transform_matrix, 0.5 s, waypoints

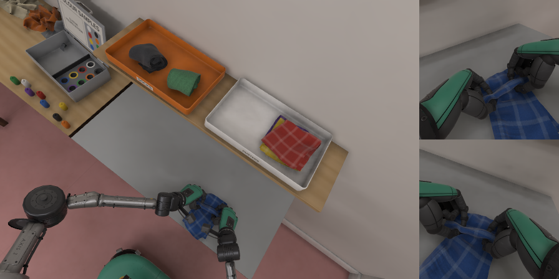R 595 -39 13, 0 40 -92, 100 3 2, 3, tips 16 33 121, 17 58 121, 7 44 70, -10 40 62, -21 40 56. L 588 32 13, -1 -41 -91, -100 3 0, 2, tips 17 -33 121, 17 -58 121, 7 -43 70, -10 -40 61, -21 -40 56. Base. Camera 443 16 978, 38 15 -91, 58 -81 11
right matrix: -0.038 0.999 0.000 0.595 0.916 0.034 0.401 -0.039 0.400 0.015 -0.916 0.013; gripper: 0.003; thumb: 0.016 0.033 0.121; index: 0.017 0.058 0.121; middle: 0.007 0.044 0.070; ring: -0.010 0.040 0.062; little: -0.021 0.040 0.056
left matrix: -0.027 -1.000 -0.010 0.588 -0.912 0.029 -0.408 0.032 0.408 -0.002 -0.913 0.013; gripper: 0.002; thumb: 0.017 -0.033 0.121; index: 0.017 -0.058 0.121; middle: 0.007 -0.043 0.070; ring: -0.010 -0.040 0.061; little: -0.021 -0.040 0.056
base: 0.000 0.000 0.000

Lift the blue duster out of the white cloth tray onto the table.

right matrix: -0.038 0.999 0.002 0.621 0.916 0.034 0.400 -0.039 0.399 0.017 -0.917 0.011; gripper: 0.010; thumb: 0.015 0.029 0.123; index: 0.016 0.063 0.124; middle: 0.007 0.044 0.066; ring: -0.010 0.041 0.059; little: -0.021 0.041 0.053
left matrix: -0.027 -1.000 -0.007 0.613 -0.913 0.028 -0.408 0.032 0.408 -0.005 -0.913 0.012; gripper: 0.009; thumb: 0.015 -0.029 0.123; index: 0.015 -0.062 0.124; middle: 0.007 -0.044 0.066; ring: -0.010 -0.041 0.058; little: -0.021 -0.041 0.053
